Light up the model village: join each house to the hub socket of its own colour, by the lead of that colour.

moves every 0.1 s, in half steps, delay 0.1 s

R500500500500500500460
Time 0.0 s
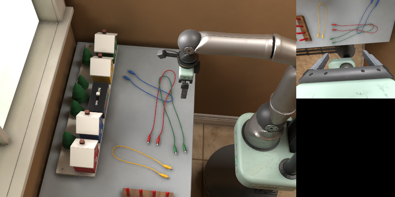C559 R528777437500600500508500600110e617721424

R498508498500496502460
R491518495500490504460
R485536490499478506460
R476556484499466510460
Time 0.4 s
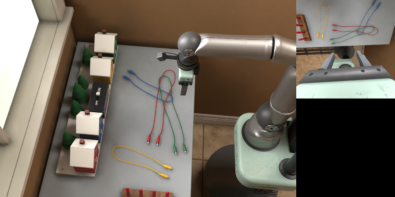C559 R527780436498600500502500600056e618721424

R468574481498458516485
R461586476496450519500
R459592474494444519500
R459594472492444519500
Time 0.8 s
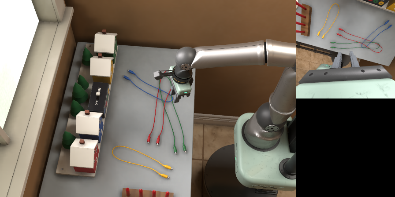C559 R518800431486599493462501593026e614721425

R459596472490444519500
R459596474488444517500
R459594474488444515500
R459594474486444516500
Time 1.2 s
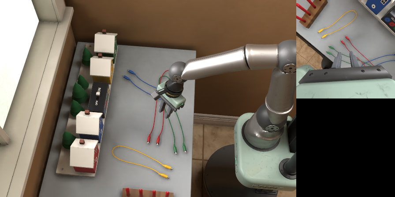C559 R510819426480596480431501572026e604722426

R459592474483446512500
R459588476483448510500
R463578476485452508500
R468562479486460505500
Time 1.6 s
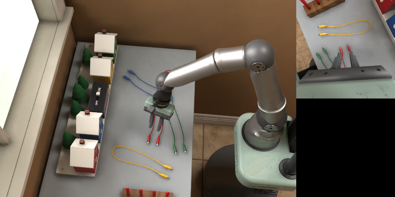C559 R500841420486590459406501534026e577730433

R474546485488472505500
R483530490492482503500
R493516493496490500500
hold
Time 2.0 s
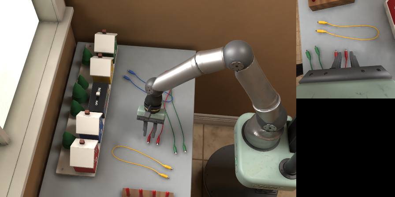C559 R496848417491587452402500519026e568735437

R500500500
hold
hold
R500504500
R500514500
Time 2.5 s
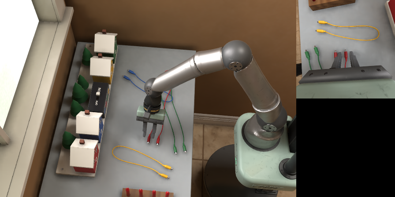C559 R496849417491587452402500518026e567736438

R500524500
R500532500
R500530500502502500500
R500520500
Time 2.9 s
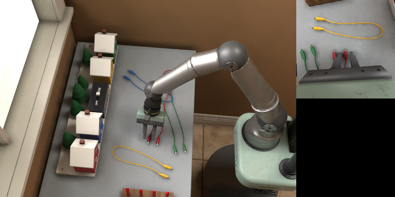C559 R496855417491587452402500519026e564738439

R500510498
R500504500500500500475
hold
hold
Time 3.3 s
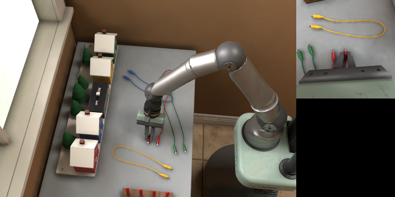C559 R496856417491588453402500519011e563739439

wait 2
R500494500
R498488498
R493478495500508500500
R485466490500518500500
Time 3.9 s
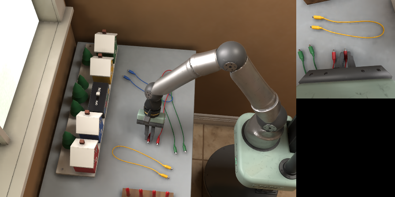C559 R496854417491588453402500520011e565738438

R474452481500532502500
R461444474500548500500
R453444469500558500500
R444450464500564502500
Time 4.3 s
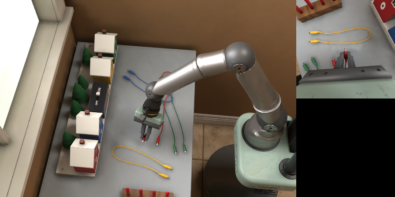C559 R490845413480588456410500543011e570734433

R439460458500566502500
R435474454500566500500
R431488453500568500500
R429498451500570500500
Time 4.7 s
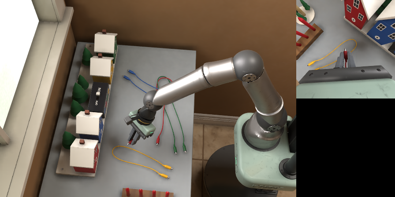C559 R475836403459588474447500585011e572732418

R429504451500566500500
R431508455500562500500
R440514462500552502500e474556388
R453522471502540502500e474556408
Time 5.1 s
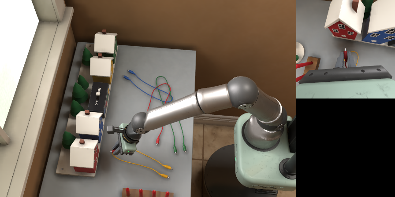C559 R461836394453588494488501599011e567739400

R468530483502524500500e476546444
R479534496500512500500
R488530501
R494520501
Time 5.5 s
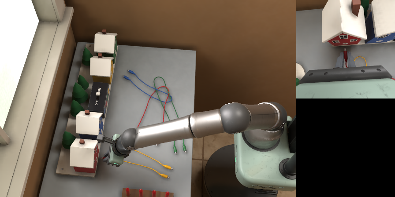C559 R452843390452588504509500600011e560750386

R498510500
R500504500
hold
R500500500
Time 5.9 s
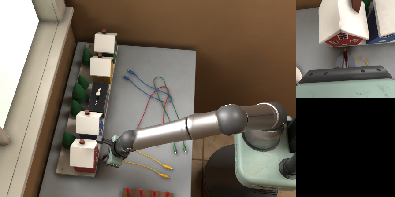C559 R452845390452588504509500600011e560751386

hold
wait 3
R494502501
R488504501500500502500
R486504501
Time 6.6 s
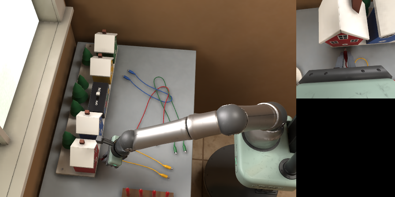C559 R451845390452587504509500600011e559751386

R488502501
R488502501
R488500501
R486498501
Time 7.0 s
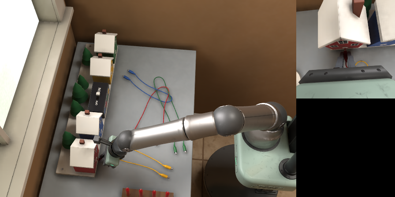C559 R448846390451587504509500600011e557753386

R484498502
R484498502
R484498502
R484498502
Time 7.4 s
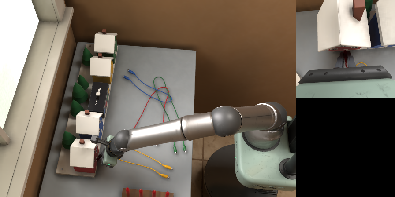C559 R447846390453588504509500600011e555754386

hold
R500498500
R508498499
hold
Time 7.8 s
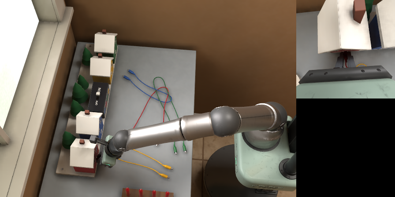C559 R446846390451587504509500600011e556754386

R508498499
hold
hold
R506498499500500498514
hold
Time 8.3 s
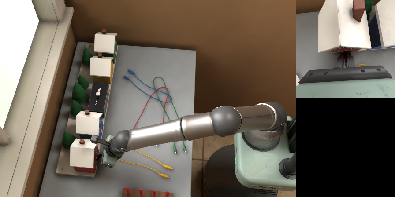C559 R446846390451587504509500600011e556754386

R504498500500500500500
hold
R502498500
R506490501
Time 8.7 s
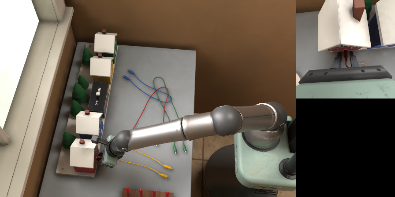C559 R447846390451587504509500600025e556753386

R514480503500494500500
R527470505500486500500
R544466516500476500500
R561466526500462500500
